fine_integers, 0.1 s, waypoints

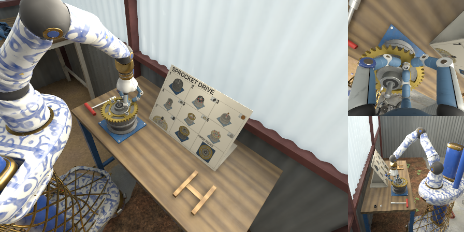R 292 -310 116, 1 0 -100, -42 -91 0, 24, tips 0 -20 133, 17 10 133, -17 10 133. Base. Camera -366 -582 756, 69 6 -72, 16 -99 7
29191,-30958,11570,-30688,6673,-123,2352,0,-2000,13279,1689,991,13257,-1695,1005,13264,0,0,0

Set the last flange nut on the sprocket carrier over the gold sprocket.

29790,-30298,15856,-30703,6635,-151,2386,0,-1892,13201,1676,964,13222,-1614,944,13186,-93,-44,1
